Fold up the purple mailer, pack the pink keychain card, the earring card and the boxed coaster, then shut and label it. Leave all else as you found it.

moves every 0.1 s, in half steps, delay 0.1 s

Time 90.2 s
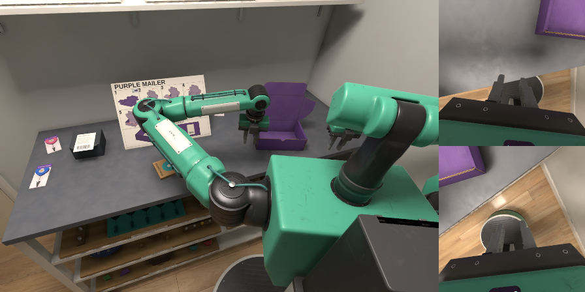C542 R627652414500600503600501493030e715596380 L536652421500600504600500493030e445611406

L493498474
hold
hold
hold
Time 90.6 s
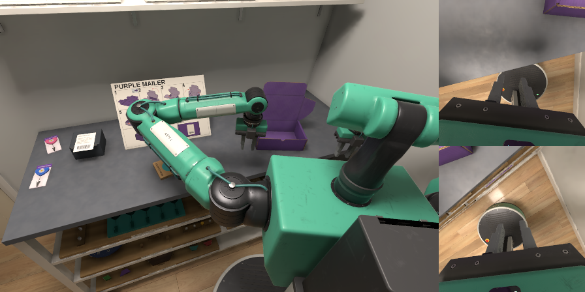C542 R628652409500600500600500492030e716596379 L534652416500600500600500492030e444611405

hold
R501498494 L500498496
L500496496
R502498496 L501496494
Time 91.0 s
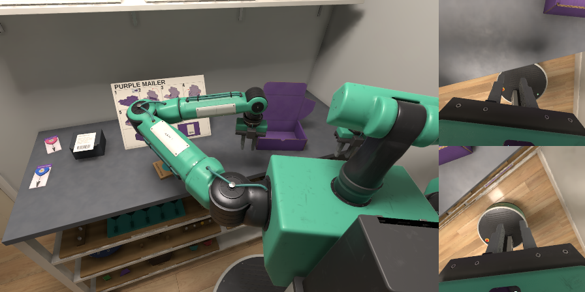C542 R629652408500600500600500492030e716596379 L534652416500600500600500492030e444611405

hold
L501500497
L499500498
B500501499
B499507495
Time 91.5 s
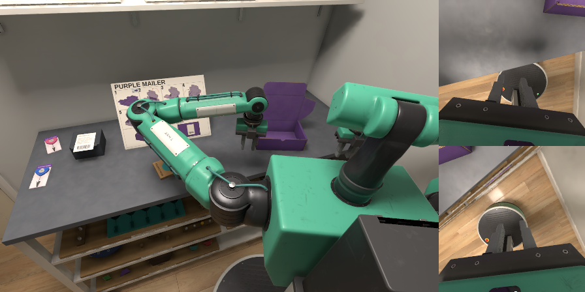C542 R629652408500600500600500492030e716596378 L534652415500600500600500492030e444611405

B497518488
B494532479
B493544472
B492553466
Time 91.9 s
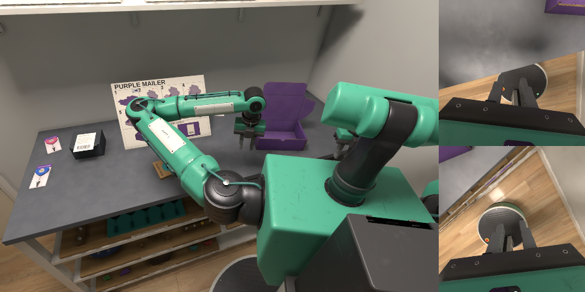C542 R624652405500600500599500487030e707596370 L530652416499600500599501487030e437611411

B491560462
B490562460
B491561461
B492557463
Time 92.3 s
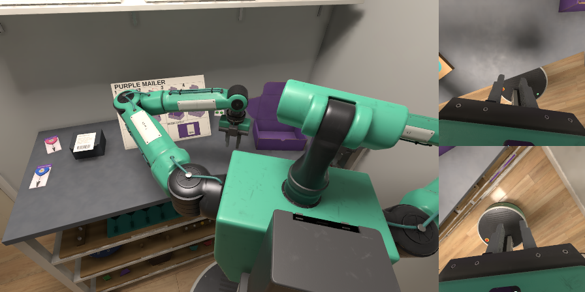C542 R610652398500600500597500478030e693596356 L518652419500600500598500478030e427611421

B492551467
B493540474
B495529482
B498515490
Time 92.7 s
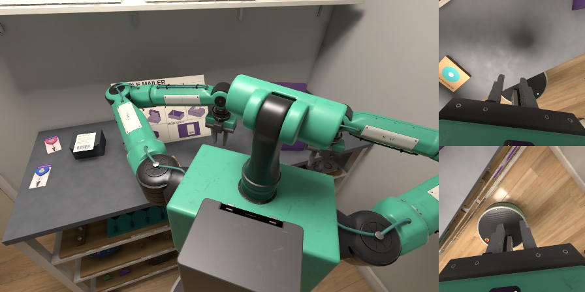C542 R595652393500600500595500468030e672596342 L505652423500600500595500468030e415611435

hold
hold
hold
hold
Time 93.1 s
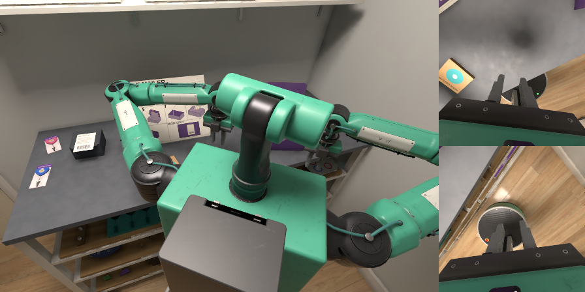C542 R595652392500600500594500466030e672596341 L506652423500600500594500467030e415611436

hold
hold
hold
L455498496500494500505
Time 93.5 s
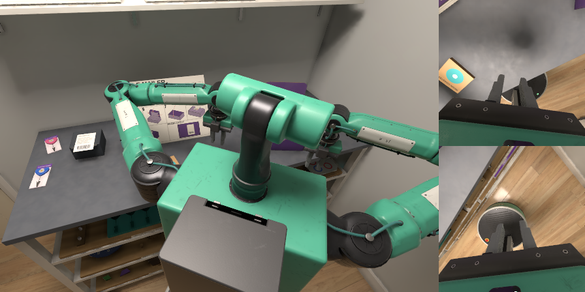C542 R594652392500600500594500467030e672596341 L505652423500600500594500467030e415611436

L409498495500488500509
L387498494500484500500
L387498494500484500505
L390500495500484500500
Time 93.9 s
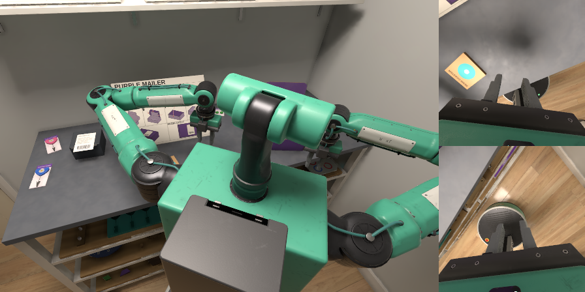C542 R594652392500600500594500467030e672596341 L490652423500600500597500474039e399613426

L391500494500484500504
L392498495501484502500
L392498495501484502505
L392498495498484501500
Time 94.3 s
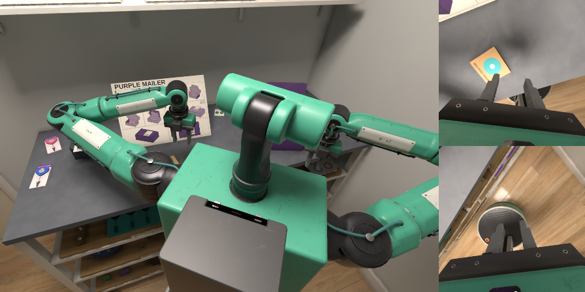C542 R594652392500600500594500467030e672596341 L466652422500600500599500485048e378617402

L391498494498484501504
L391498494501484502500
Re499502503 L392498495501484502505e471516385
L391498497501484502500e482520395
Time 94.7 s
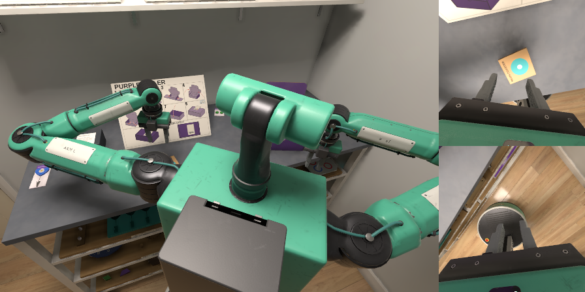C542 R594652392500600500594500467030e672596341 L439652421500600500600500499062e364620368

L391498497501484502504
L391500494500484500500e494502406
Re500502500 L392500495500484500505e498476408
L392498495501484502500e504456414
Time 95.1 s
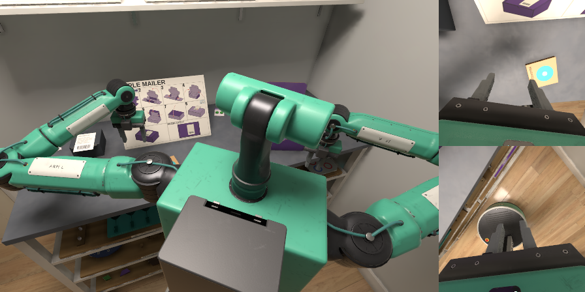C542 R594652392500600500594500467030e672596341 L419652421501600500600499509066e363622351

L392496495499486503504e506462432
L392498495499486503500e506486446
L392500498501484502505
L390500502501484502500
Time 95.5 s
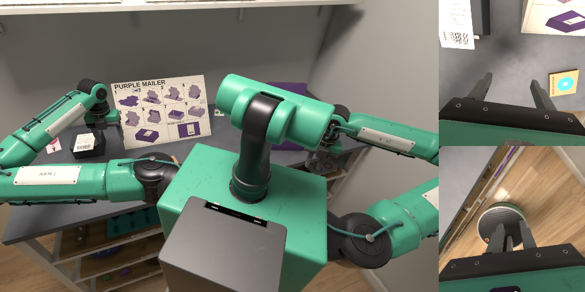C542 R594652392500600500594500467030e672596341 L396652420500600500598500520075e363615336

L393502507501484502500e503496486
L394504516501484502500e499500503
L395506522500484500500e497502514
L398508530500484500500e495498529
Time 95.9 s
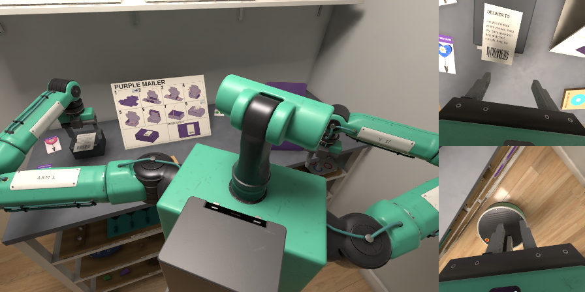C542 R594652392500600500594500467030e672596341 L369652422500600500594500533080e364614332

L401510538501484502500e494500542
L401510542501484502500e493502552
L401512542499484503500
L402512544501484502500
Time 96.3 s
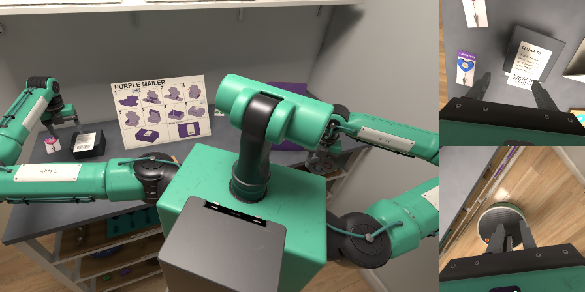C542 R594652392500600500594500467030e672596341 L350655429501600500590499543080e363614339

L402512544501484502500
L402512544501484502500
L404514543499486503500
L408526542500486504500
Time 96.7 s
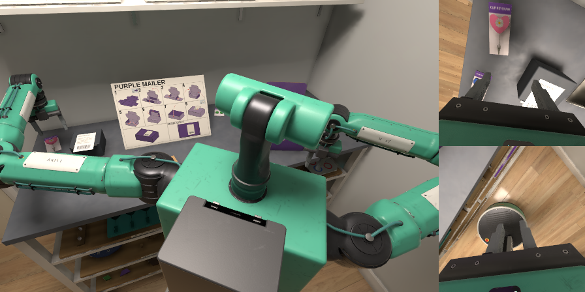C542 R594652392500600500594500467030e672596341 L328658438501600500585499553080e363614353

L419546540502488503500
L447572532501492502500
L475586521
L492558510
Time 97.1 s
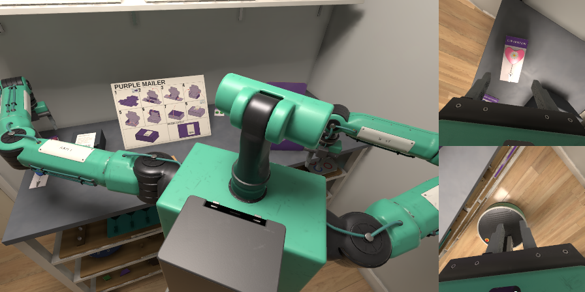C542 R594652392500600500594500467030e672596341 L311670446501600500580499560080e365617372

L500518504
hold
hold
L502498499
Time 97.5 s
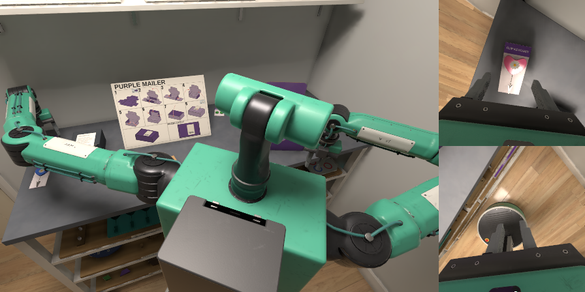C542 R594652392500600500594500467030e672596341 L310675447500600500580500560080e366617373

hold
L503498501
hold
L504498500
